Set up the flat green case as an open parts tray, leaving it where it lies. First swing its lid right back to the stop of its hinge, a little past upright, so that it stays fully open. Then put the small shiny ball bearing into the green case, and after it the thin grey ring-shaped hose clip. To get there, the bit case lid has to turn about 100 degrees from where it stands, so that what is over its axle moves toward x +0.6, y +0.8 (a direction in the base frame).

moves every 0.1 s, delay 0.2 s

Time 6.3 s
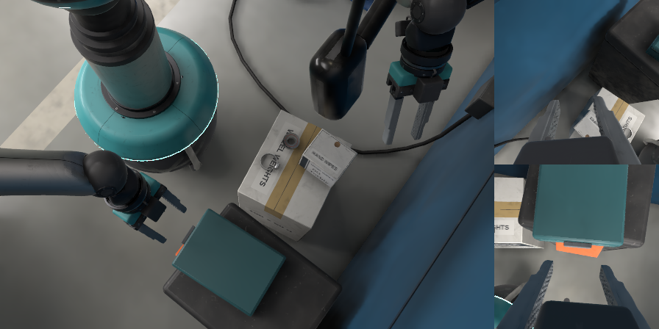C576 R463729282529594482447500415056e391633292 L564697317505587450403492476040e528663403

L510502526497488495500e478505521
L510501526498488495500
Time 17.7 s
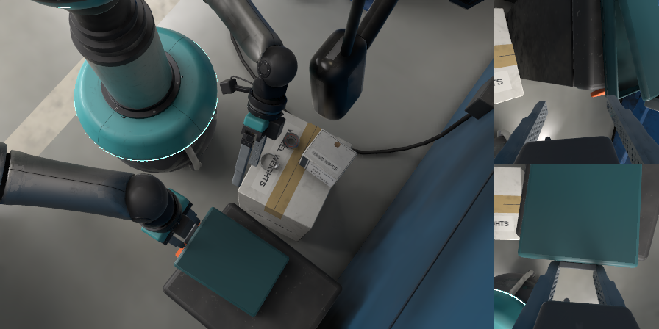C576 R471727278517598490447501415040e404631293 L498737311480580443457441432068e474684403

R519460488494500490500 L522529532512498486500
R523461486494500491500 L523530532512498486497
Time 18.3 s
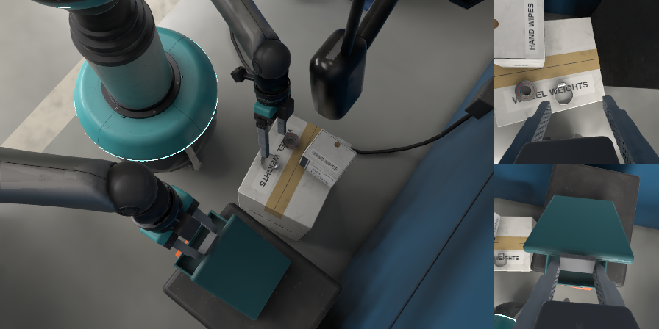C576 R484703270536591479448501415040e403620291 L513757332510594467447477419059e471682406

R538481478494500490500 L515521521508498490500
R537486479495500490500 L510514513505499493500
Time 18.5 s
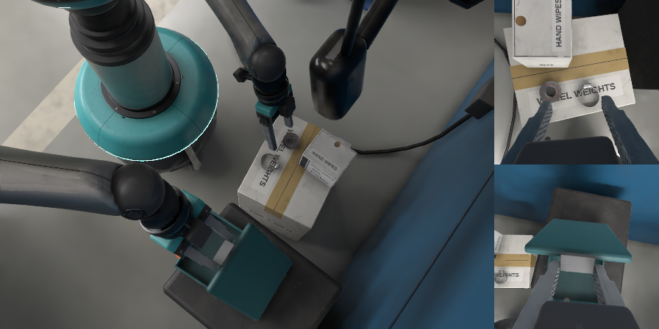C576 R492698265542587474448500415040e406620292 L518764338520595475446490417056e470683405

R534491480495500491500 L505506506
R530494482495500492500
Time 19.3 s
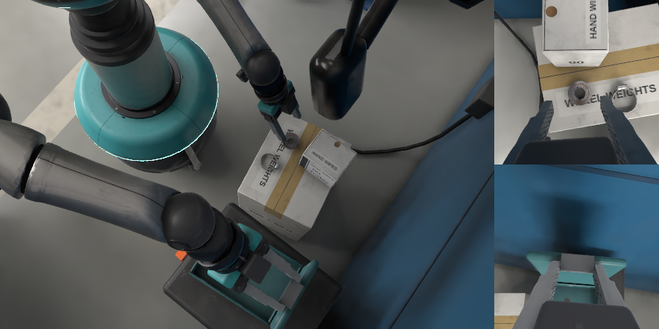C576 R515692251558574465448500415040e423628299 L521769343528594481446499416056e469683404

hold
R500500500
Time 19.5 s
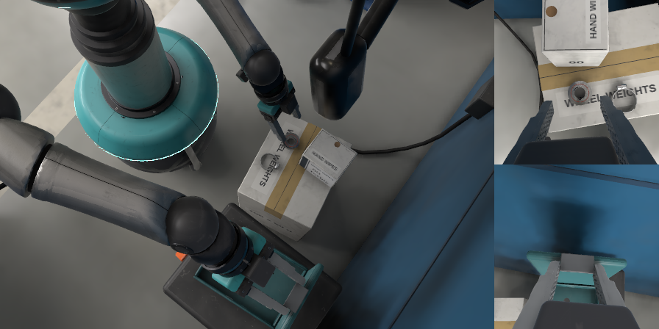C576 R516692250558573464447500415040e423629299 L521769343528594481446499416056e469683404

R500500500499500499500
hold
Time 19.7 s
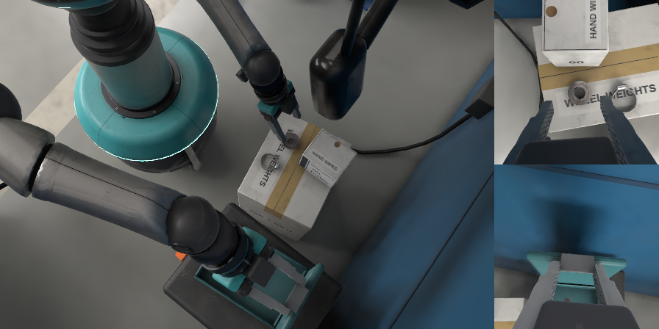C576 R516692250558573464447500415040e423629299 L521769343528594481446499416056e469683404

R500499500500500500490
hold
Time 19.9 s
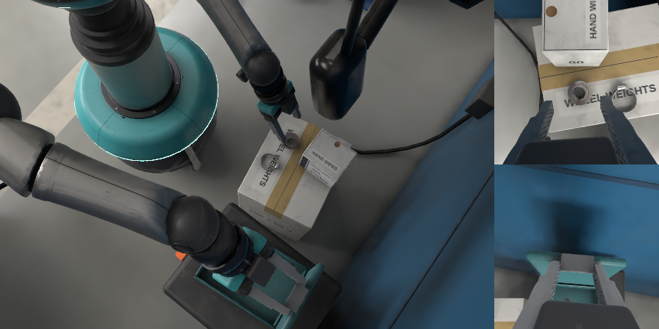C576 R516693250558573464447500415040e423629299 L521769343528594481446499416056e469683404

R498498501
R495498502
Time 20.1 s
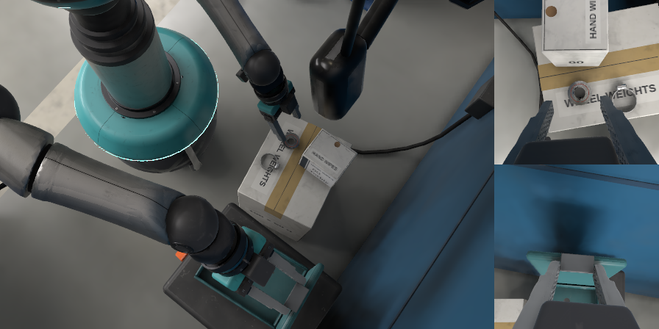C576 R516692250558573464448500415040e423629299 L521769343528594481446499416056e469683404

R490498504
R486499507
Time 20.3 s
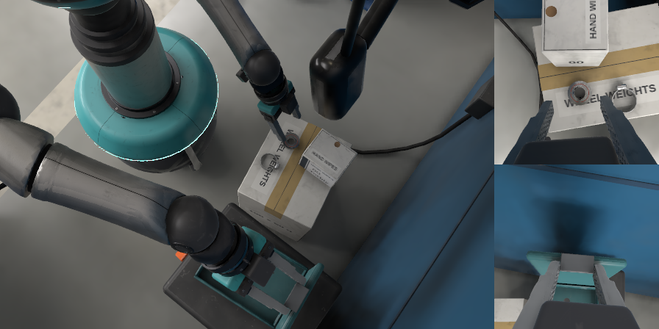C576 R516692251558573464448500415039e422628298 L521769343528594481446499416056e469683404

R484499508
R484500509
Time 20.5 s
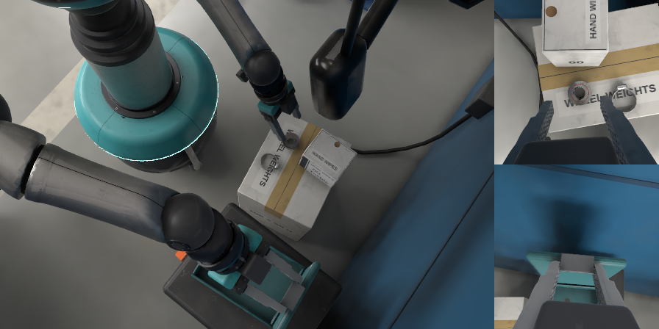C576 R513692252558573464447500415039e418626296 L521769343528594481446499416056e469683404

R485501507
R489502505
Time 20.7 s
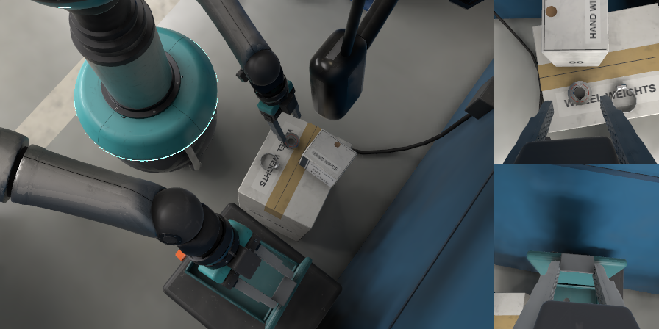C576 R510692253558573464447500415039e414625295 L521769343528594481446499416056e469683404

R494501503e494495498
hold
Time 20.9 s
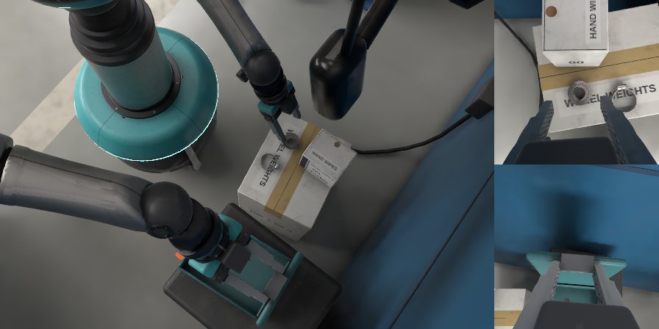C576 R507692255558573464448500415039e411624294 L521769343528594481446499416056e469683404

hold
hold
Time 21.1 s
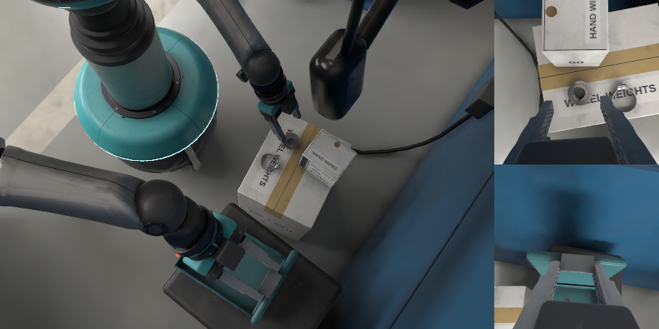C576 R506692256558573464448500415039e411623293 L521769343528594481446499416056e469683404

R500500500500500500514
R500500500500500500513
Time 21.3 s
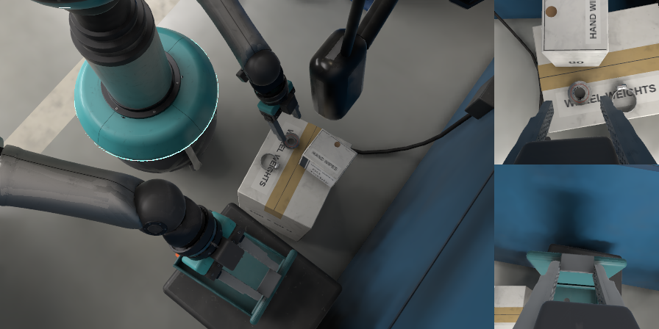C576 R506692256558573464448500415039e411623294 L521769343528594481446499416056e469683404

hold
R500501501
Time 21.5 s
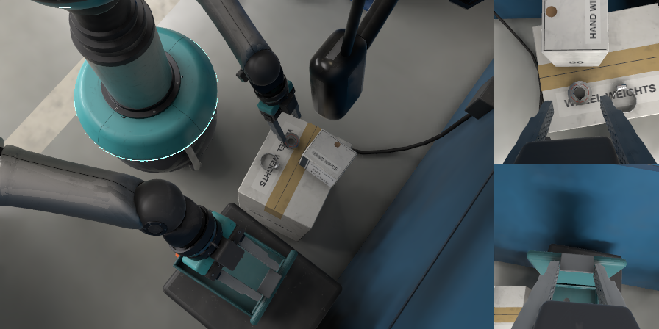C576 R506692255558573464448500415050e411623294 L521769343528594481446499416056e469683404

R500504501
R498509501499500499500
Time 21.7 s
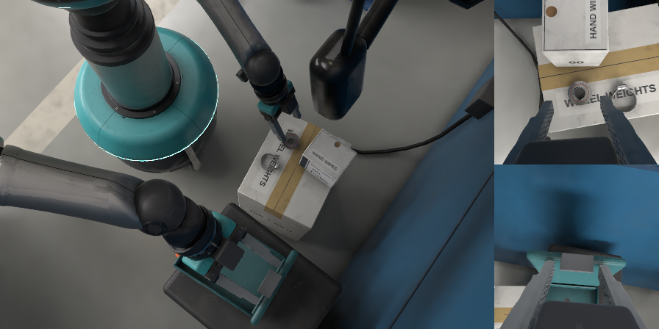C576 R506692255558573464448500415052e411623294 L521769343528594481446499416056e469683404

R501512500498500498500
R506514497498500497500
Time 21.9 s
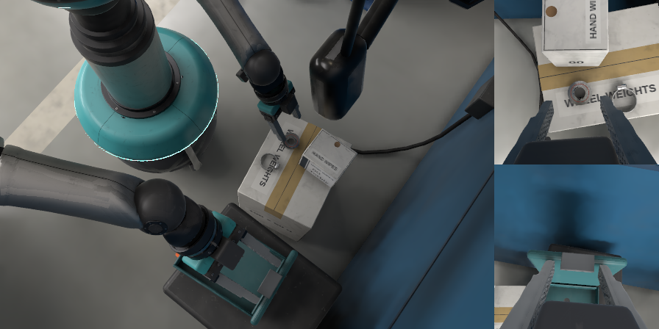C576 R506693256558573464448500415052e410625294 L521769343528594481446499416056e469683404

R512512495498500497500
R515507492498500497500
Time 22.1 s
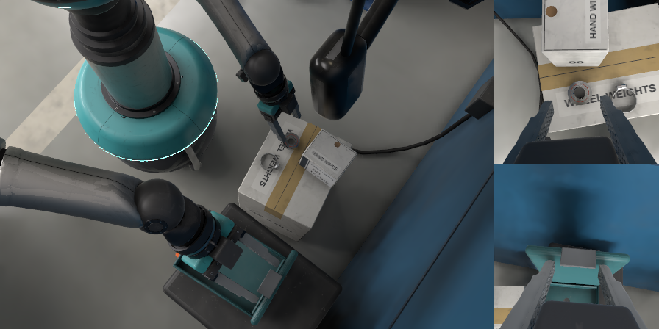C576 R506696256560571463448500415052e411628294 L521769343528594481446499416056e469683404

R517503491
R515503491500500499500
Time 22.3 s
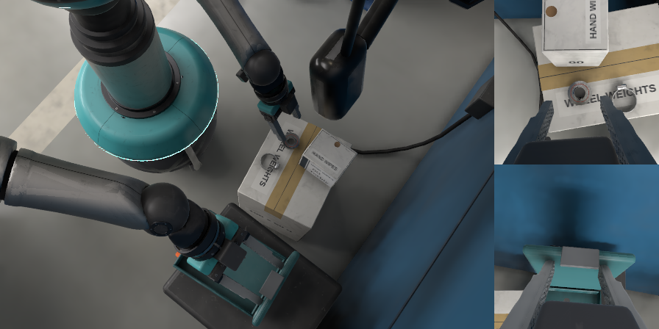C576 R509699254561569462448500415052e414630296 L521769343528594481446499416056e469683404

R512502493
R509501494
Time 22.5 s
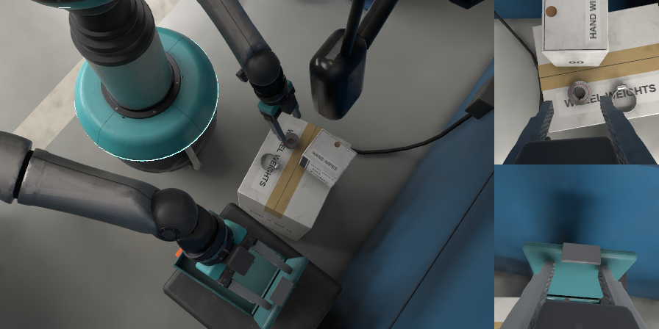C576 R513699252562568462448500415052e419631298 L521769343528594481446499416056e469683404

R506500497
hold
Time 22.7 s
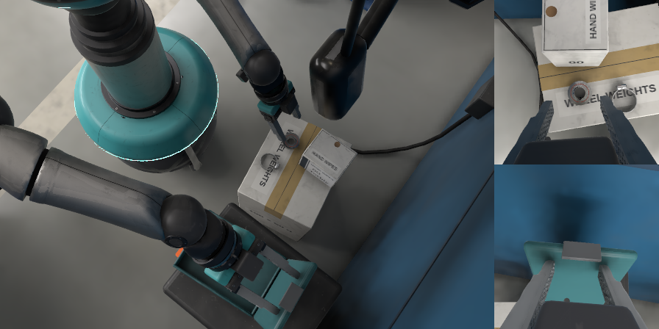C576 R515700251562568462448500415052e422632299 L521769343528594481446499416056e469683404

hold
R485498507 L501513497
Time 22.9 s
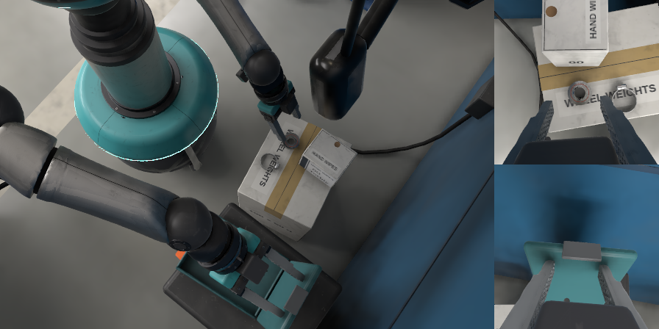C576 R516700250562568462448500415052e423632300 L521769343528594481446499416056e469683404

R468495514 L502526495
R454493512 L504529495
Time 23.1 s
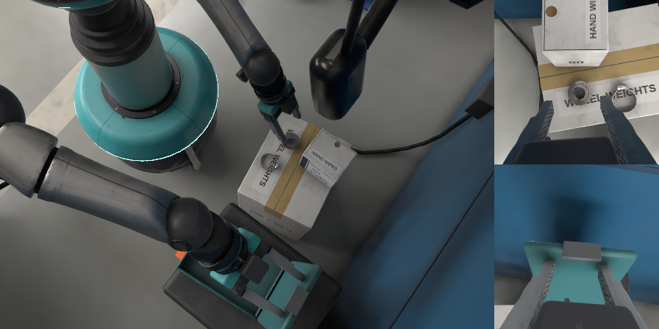C576 R516700251562568462448500415052e420631298 L521770343528594481446499416056e469684403

R449492508 L506528495
R446492503 L506524495500499500500
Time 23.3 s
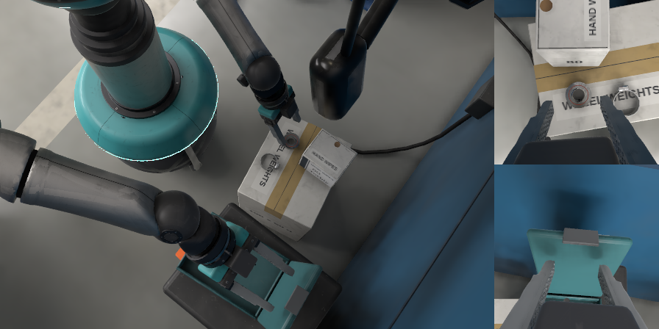C576 R507698254562568462448500415052e408628293 L522776342528594481446499416056e471685399

R445494499500500500500 L505518497500499500478
R444494497 L503510499
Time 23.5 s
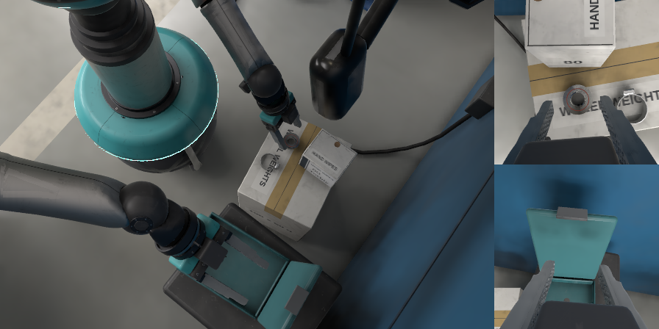C576 R496697256562568462448500415052e396627291 L523782340528594481446499416056e474687395

R444494498
R445494498 L500500500
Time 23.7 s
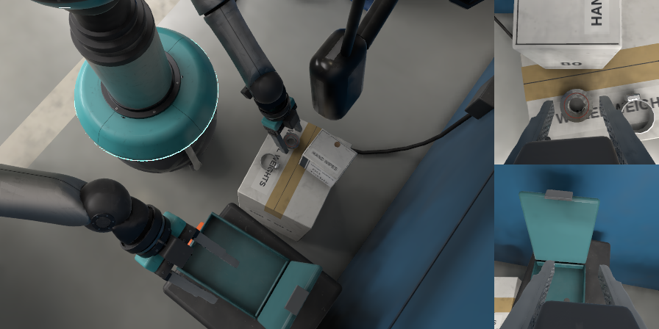C576 R484695255562568461447500415052e384625291 L524786340529594481447499415045e475687393

R449494498
R461496498
